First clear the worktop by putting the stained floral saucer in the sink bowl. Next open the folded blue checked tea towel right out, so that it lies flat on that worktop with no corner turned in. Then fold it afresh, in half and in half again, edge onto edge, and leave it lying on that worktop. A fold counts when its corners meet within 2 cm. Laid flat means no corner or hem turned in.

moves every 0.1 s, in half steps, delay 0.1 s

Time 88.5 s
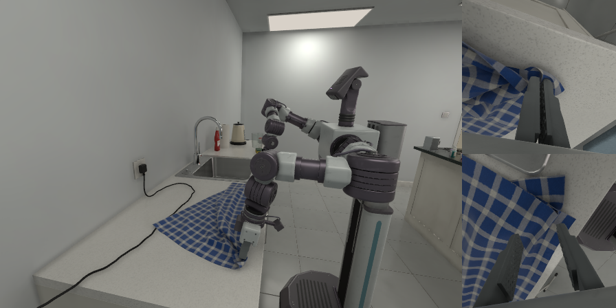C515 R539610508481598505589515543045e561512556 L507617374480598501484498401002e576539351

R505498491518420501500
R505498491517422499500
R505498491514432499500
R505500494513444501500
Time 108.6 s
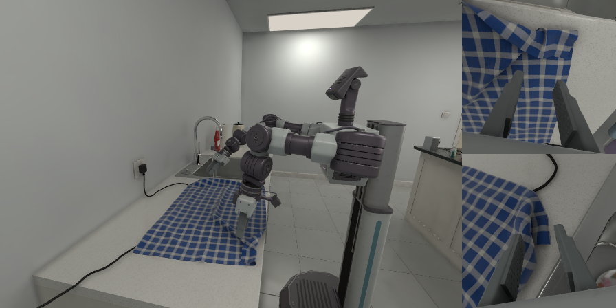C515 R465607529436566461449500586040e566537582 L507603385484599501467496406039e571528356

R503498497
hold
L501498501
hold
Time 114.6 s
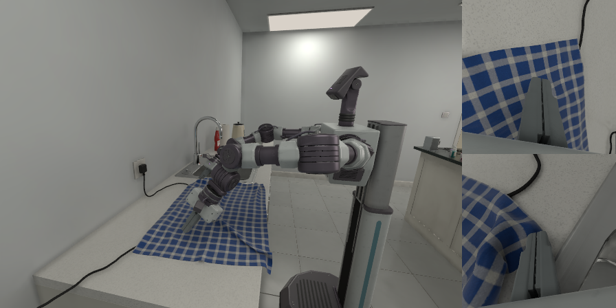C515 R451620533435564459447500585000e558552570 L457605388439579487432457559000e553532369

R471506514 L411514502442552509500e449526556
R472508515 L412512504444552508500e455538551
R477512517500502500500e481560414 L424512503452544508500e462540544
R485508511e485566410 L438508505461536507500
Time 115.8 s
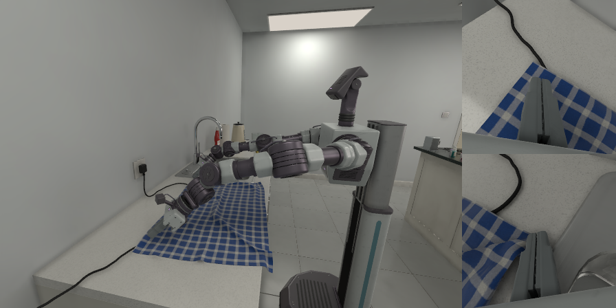C515 R441620537435564459447500585000e553565548 L430610389425564483477500597000e540540384

L505542488
L504540490e496538502
L503532494e496536504
L499520499
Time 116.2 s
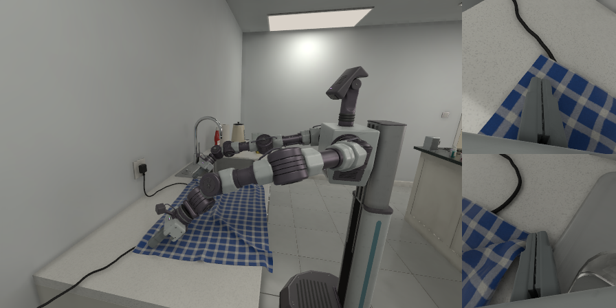C515 R441620537435564459447500585000e553565548 L431618387426564483477500597000e540545383

Re500508494 L487506505
L479504508
L468502508
L465502509
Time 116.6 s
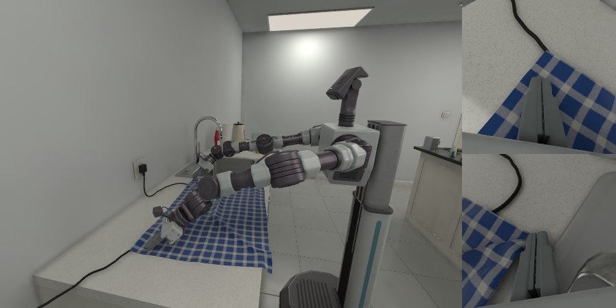C515 R441620537435564459447500585000e553565548 L428619387425564483477500597000e539548385

Re503492514 L466500507
R513502498 L472498507
R520496496 L487490505
R525484493 L502478504
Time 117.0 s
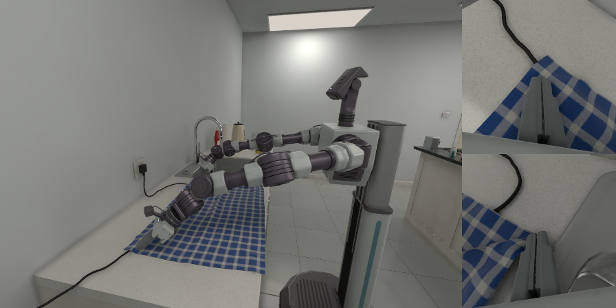C515 R441620537435564459447500585000e553562551 L421619388426564483477500597000e534551394

R538460489e514438567 L520456502
R545436484499502499500e520430564 L533440500500498500500
R550434484494510489500 L544442497501492496500
R552454488486520477500 L545456492504486490500
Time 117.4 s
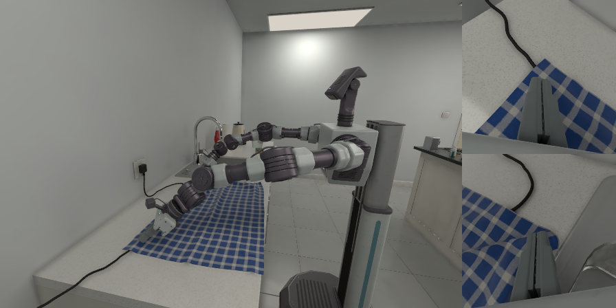C515 R447612535435565460448501585000e556548566 L424611388426565482476500597000e536545390

R546472491477530463500 L542478490506478484500
R544484494474538454500 L542490487509474478500
R545488492471540452500 L543494488508470477500
R549484491473540453500 L545492487509470478500
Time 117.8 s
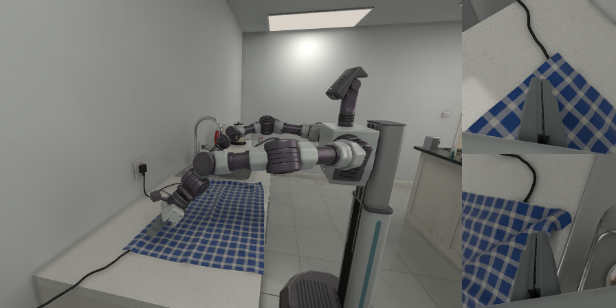C515 R456606533445574463471525593000e559539570 L433607385437573475462499593000e537539389

R545486492476536459500 L545494490508474480500
R537486493480530465500 L538492491506480484500
R522494496489518479500 L524494498504488490500
R511498500
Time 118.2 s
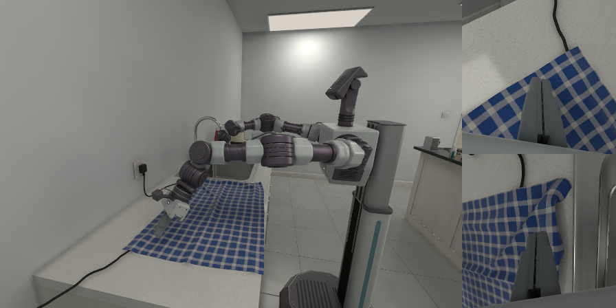C515 R463604531457582462502543590000e558535567 L440606383450581470448500585000e535537394

R506500500499500499500
L504498501
hold
hold
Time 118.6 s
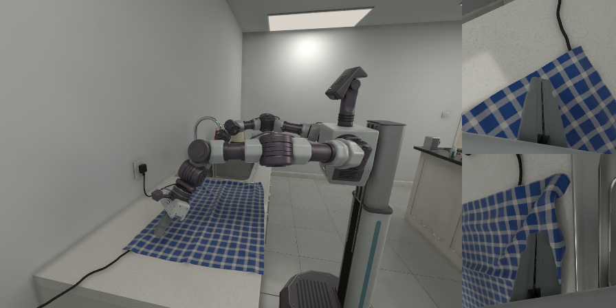C515 R464604531458582462504544590000e558534567 L440606383452582470447500585000e534536396

hold
R506498503 L506498500
R509498502
hold
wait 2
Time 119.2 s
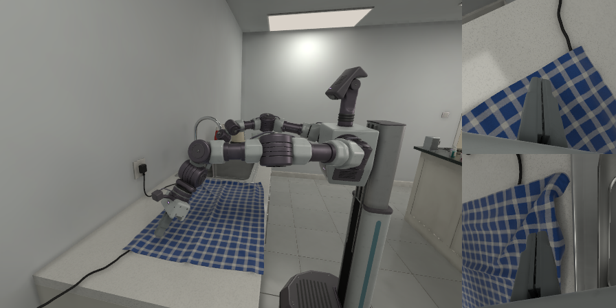C515 R464604531458582462504544590000e558534568 L440606383452582470447500585000e534536395

hold
R510500495498512493538 L511498500500496500540
R518502492497526486500 L520498499501492499540
R528504485493542478500 L528496496503488497540
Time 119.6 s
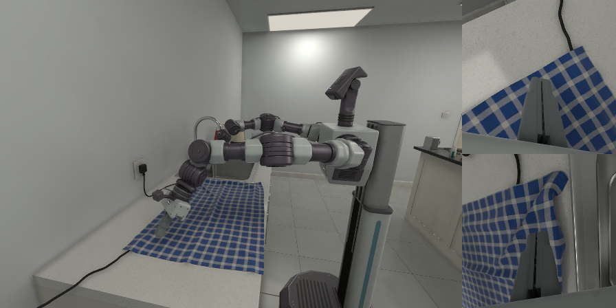C515 R464604531458583462506544590000e558534567 L440606383452582469446500584000e535536395

R536506482490554472500 L534496493504486496540
R540508477489562468500 L538498491505484494533
R541510476490564466500 L539500493505484494500
R541510476490564466500 L538500494505484494500
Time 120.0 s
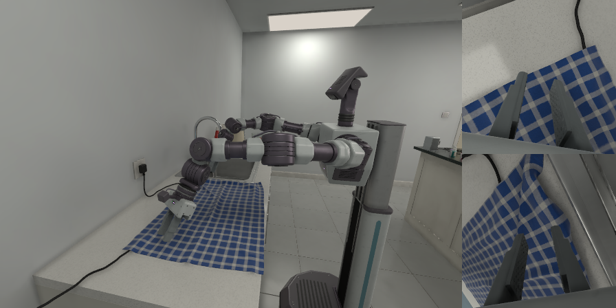C515 R471605527463589473549544575036e558533566 L447606381458585467438499578035e535535394

R541508476489564465500 L538498494505482494500
R541508476489564465500 L538498494505482494500
R543508474489562465500 L538496494505484494500
R546508474490564466500e485496443 L539498493505484494500
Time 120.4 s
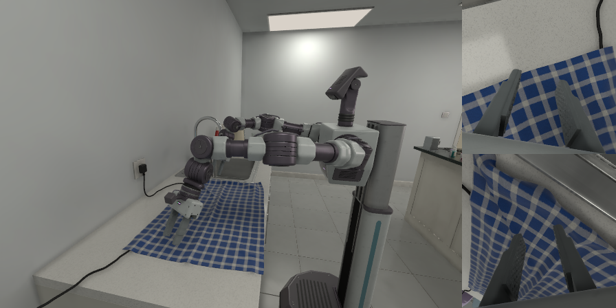C515 R477607523472594479581534548038e555534558 L452606380464587466430499571046e536535392

R544506473490562466500e491486448 L539498493505484494500
R544504473490562466500e492482447 L538498494505484494500
R543504474490560469500e492488452 L537496496505484494500e496494510
R536502479492550473500e496494461 L531498496505486494500e495490512
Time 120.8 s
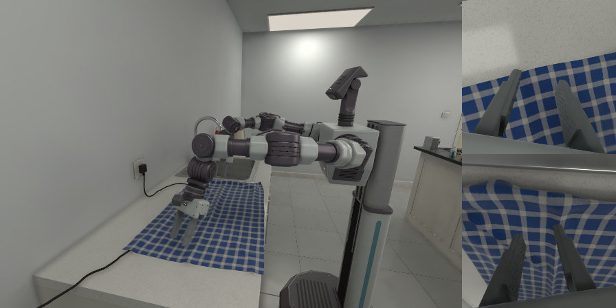C515 R486609516488598482599512501038e553531549 L460606378472590466422499562046e537534390

R529504486494538480500e495502471 L524498498503490497500
R518500492497522489500e496502478 L514498499501494499500
L510498501
hold
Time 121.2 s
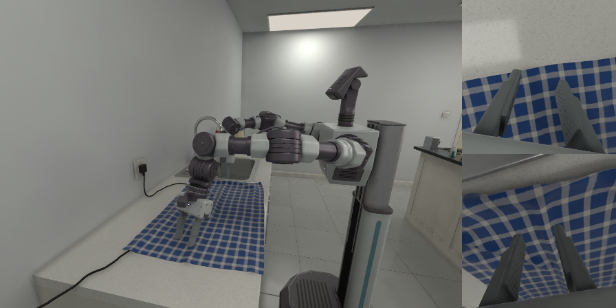C515 R490609513495598480597500478038e553530545 L463606377476591466418499557046e538532389

hold
hold
R506512500
R508526497
R510540495497498500500
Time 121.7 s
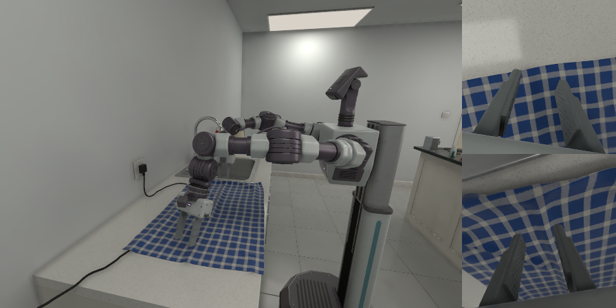C515 R490611513495598480597500478038e553530545 L464606377476591466418500557046e538532390

R510542495
R510540495
R507532495
R506522500
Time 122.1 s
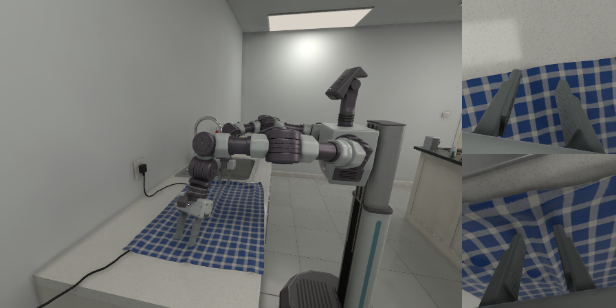C515 R491619512496598479598500479038e552535547 L464606377476591466418500557046e538532390

R504514501
hold
hold
R504504501
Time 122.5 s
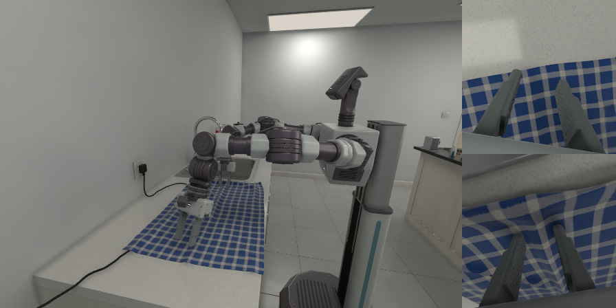C515 R491621512495598479598500479038e552537547 L464606377476591466418500557046e538532390

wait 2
R506510500500500500490
R504514498500500500490
R504516498500500500490
R503516500500500500490
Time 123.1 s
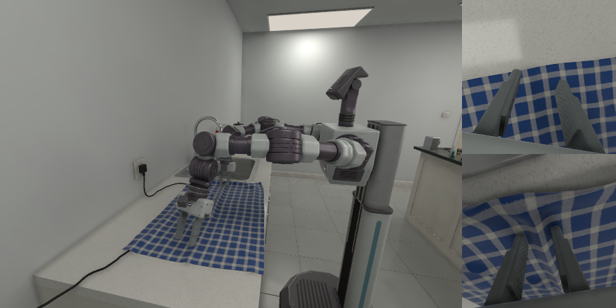C515 R491621511495598479598500478028e552538547 L464606377476591466418500557046e538532390

R504514501500500500490
R504512501500500500490
R504510501499500499492
R503508503499500499494
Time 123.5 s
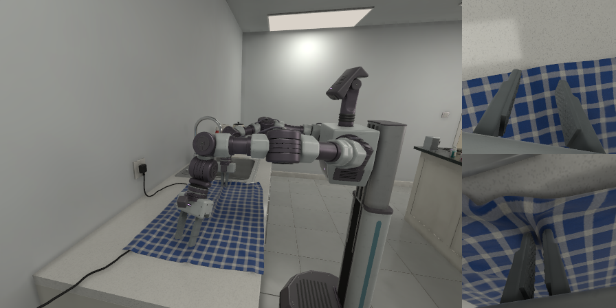C515 R491622511495598480598500478009e551538546 L464607377476591466418500557046e538532390

R504508501500500500500
R506506503
hold
R504506501500500500495
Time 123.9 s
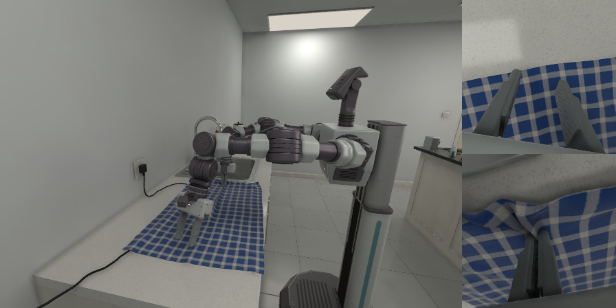C515 R491623511495598479598500478002e551538546 L464606377476591466418500557046e538532390

hold
R504496504
R506478505
R505454507
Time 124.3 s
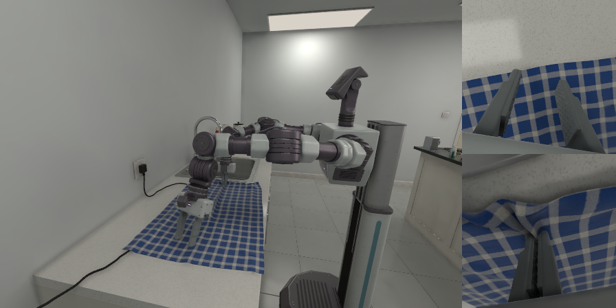C515 R491622511496598480598500478002e551538546 L464607377476591466418500557046e538532390

R506434508
R507432510
R507440510
R506458505e502472483
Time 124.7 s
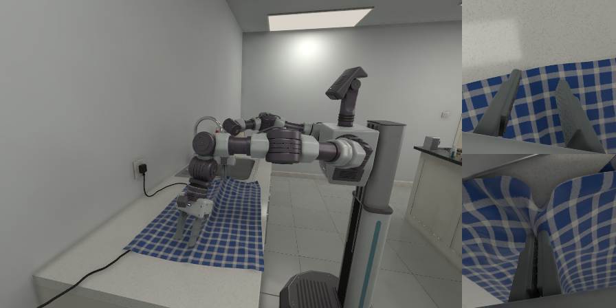C515 R491610513495598480598500478002e553532547 L464606377476591466418500557046e538532390

Re501484484
R506494503
hold
R506498503500502500500
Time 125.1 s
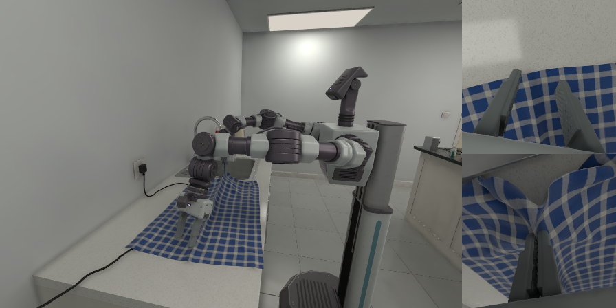C515 R491607513496598480598500478002e553527546 L464607377476591466418500557046e538532390

hold
hold
hold
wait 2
R505510507
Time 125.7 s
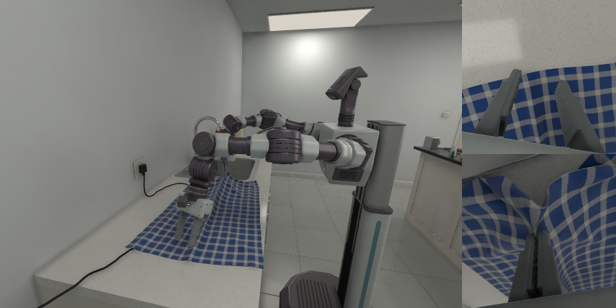C515 R491607513496598480597500478002e553527547 L464606377476591466418500557046e538532390

R505522510
R503534508
R501538499
R498538487
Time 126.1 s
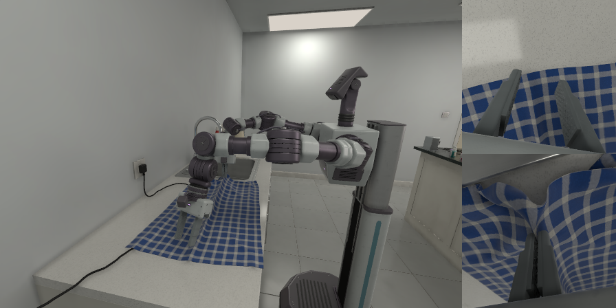C515 R491612514496598480597500478002e553530548 L464606377476591466418500557046e538532390

R496534478
R498534476
R499532477
R501526484
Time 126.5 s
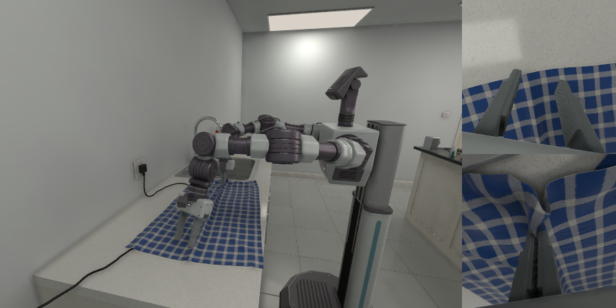C515 R490619510496598480597500478002e551535543 L464607377476591466418500557046e538532390

R501516493
R504508498
hold
hold
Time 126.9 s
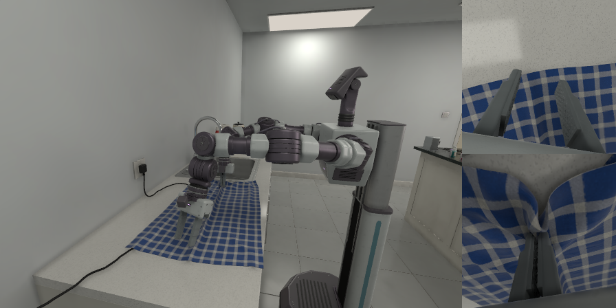C515 R489622508496598480597500478002e551538541 L464606377476591466418500557046e538532390

R506498503
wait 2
R506496503500500500540
R506494503500500500540
R506492503500500500540
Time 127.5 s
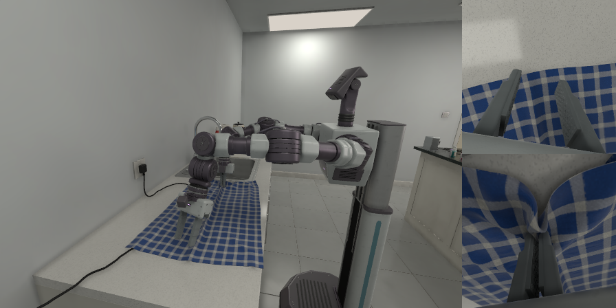C515 R489622508496598480597500478006e551538541 L464606377476591466418500557046e538532390

R507492504
R507492504
R507492504
R506490503
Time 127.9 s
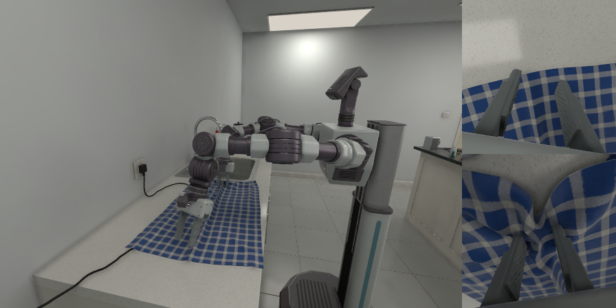C515 R489621509496598480598500478040e551537542 L464606377476591466418500557046e538532390

R506484503
R510468504
R516452506
R529444510
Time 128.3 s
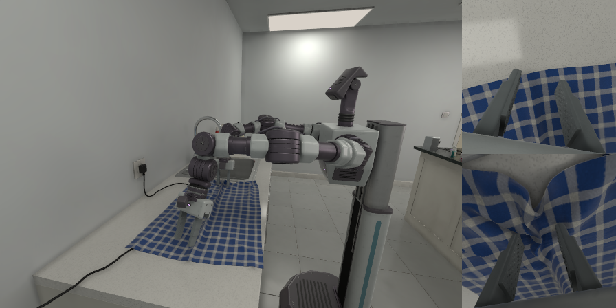C515 R490616509496598480597500478043e551535542 L464607377476591466418500557046e538532390

R547450516501500501500
R573468524503500503500e526470587
R596484531504500504500e537468602
R610494534504500504500e542476602
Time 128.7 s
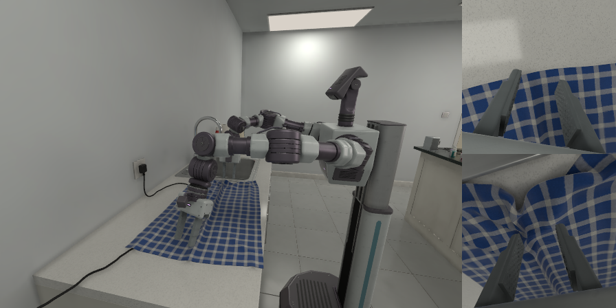C515 R497608512494598481597501478043e555528554 L464607377477591466418500557046e538532390

R613496533503500503500e543484589
R610498534503500503500
R603500532504500501500
R587508526
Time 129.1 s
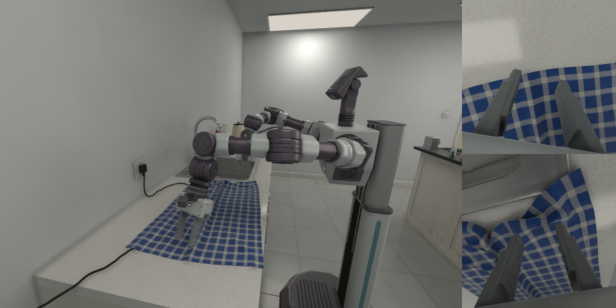C515 R521607519490598484597506477043e564524574 L464606377476591466418500557046e538532390

R569516523501500499500
R540514512
hold
R503500500
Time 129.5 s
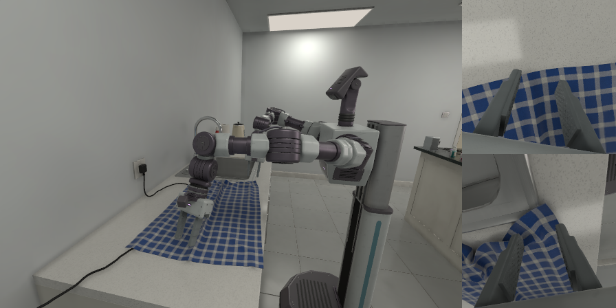C515 R532610523490598485597506477043e569525583 L464606378476591466418500557046e538532390

hold
hold
hold
R506504500500500500460
R506512497500500500460
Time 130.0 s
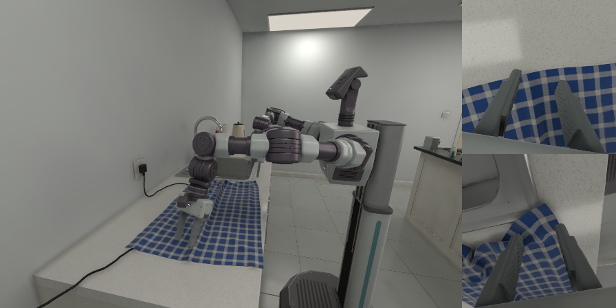C515 R532610523491599485597506478043e569525583 L464606377476591466418500557046e538532390

R507518493500500500460
R505522491499500501462
R507522490
R508524491
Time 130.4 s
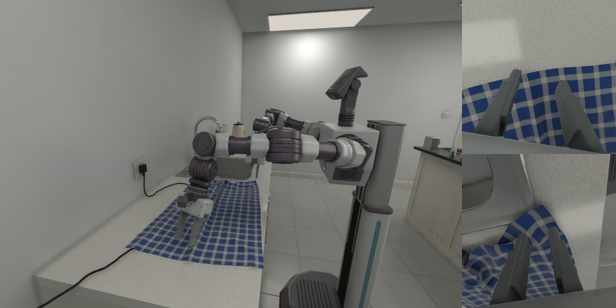C515 R533613521491598485597506478020e568527582 L464606377476591466418500557046e538532390

R508522491501500501500
R508524491
R507522493
R505522494
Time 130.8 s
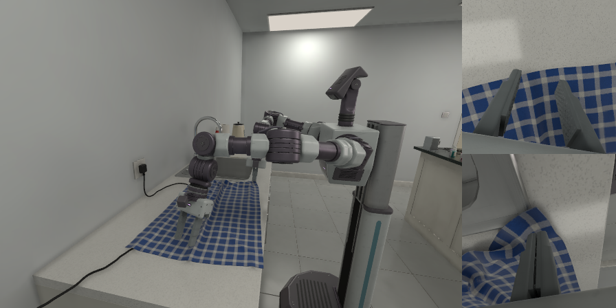C515 R534618519490598486597506478000e566530581 L464606377476591466418500557046e538532390

R506520497
R507518498
R514510497499504499500
R522504493499508499500
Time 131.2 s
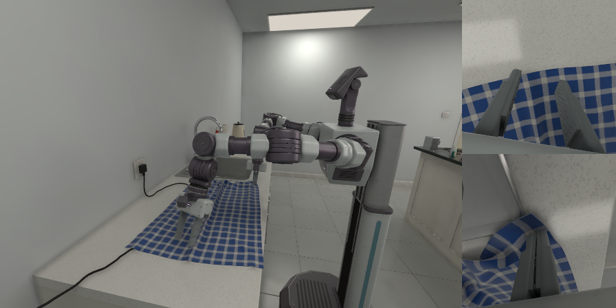C515 R534622518490598486597506477000e565533580 L464606377476591466418500557046e538532390

R536502490499514499500
R546502488497520497500e500496497
R550502487498522496500e497496494
R550502487498522496500
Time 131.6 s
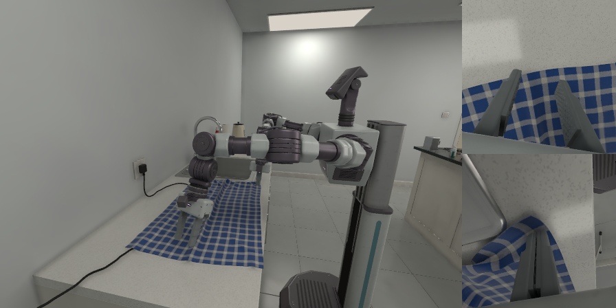C515 R540623516490598485595505469000e565533581 L464606377476591466418500557046e538532390

R543502488498520496500
R535500491497516497500
R524500495
hold
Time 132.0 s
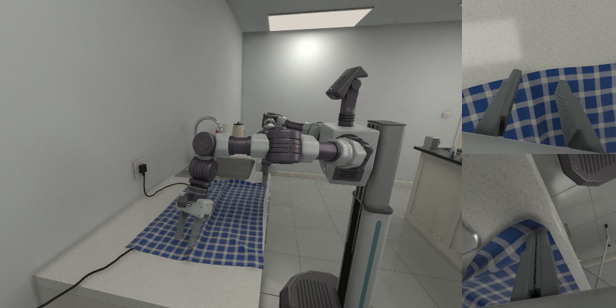C515 R548623514490598486590503456000e565533580 L464607377476591466418500557046e538532390

hold
hold
R501492501500502500540
R500478503500502500540
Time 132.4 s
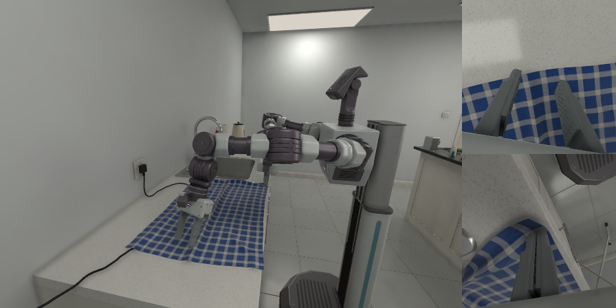C515 R549623513490598485589502455000e565533579 L464606377476591466418500557046e538532390

R495458506500500500540
R486442509500500500537
R468440514499494499500
R448450518499488499500
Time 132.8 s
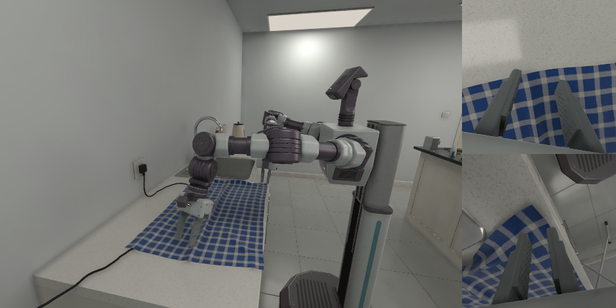C515 R547616514490598486589502455026e567528580 L464606377476591466418500557046e538532390

R425464523496480499500
R410476524496476499500e497492492
R401482525494474500500e489490479
R402486524496476502500e480494468
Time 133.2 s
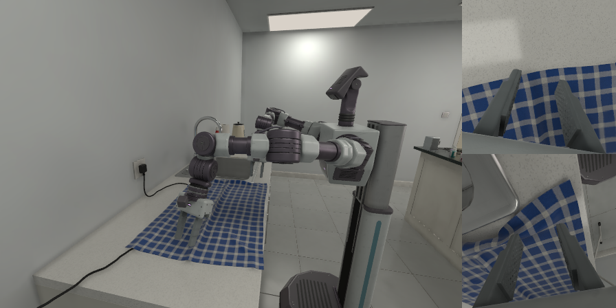C515 R534608518494598482594500466046e568525581 L464606377476591466418500557046e538532390

R407492521499484501500
R413502521500492503500
R416508518
R417512516
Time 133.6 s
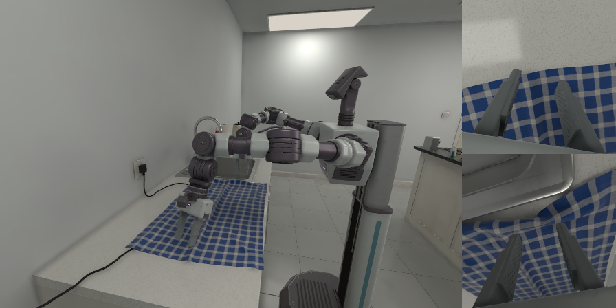C515 R514606522496598480597499477046e564524574 L464606377476591466418500557046e538532390

R428510513
R441508511500500500500
R469504507
R489502503
